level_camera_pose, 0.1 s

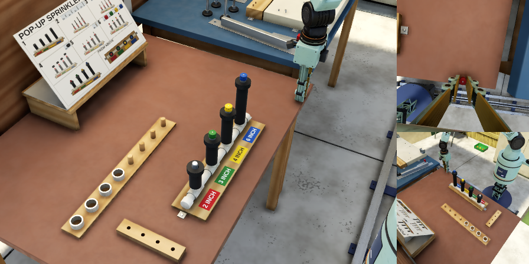R 396 1082 1346, 0 100 0, 47 0 88, 21. Camera 1109, 0 69 72, 100 0 0
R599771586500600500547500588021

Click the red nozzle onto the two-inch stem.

R599769586500600500547500588012
